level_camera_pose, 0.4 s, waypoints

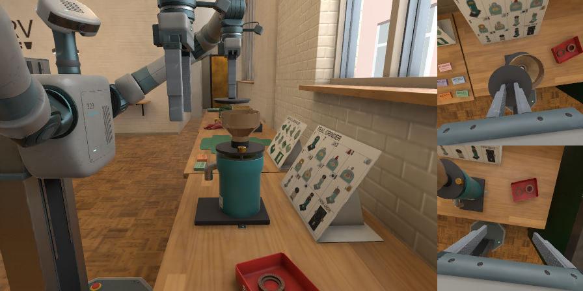R -74 57 529, 0 100 0, 0 0 -100, 128. L 43 45 885, 0 100 1, 0 1 -100, 22. Base. Camera 449, 0 24 97, 100 2 0
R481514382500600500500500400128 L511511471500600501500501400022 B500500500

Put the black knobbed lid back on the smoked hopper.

L516515457501600500500500400014
